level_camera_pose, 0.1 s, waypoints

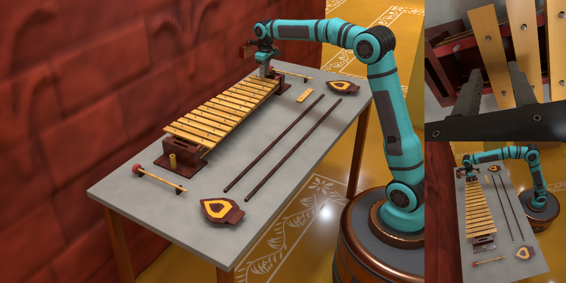R 204 917 1910, 0 100 -1, -61 -1 -79, 34. Base. Camera 1800, -3 56 83, 100 5 0
R551729728500600499439499421034 B500500500

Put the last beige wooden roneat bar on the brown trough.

R558723727500600499423499436034
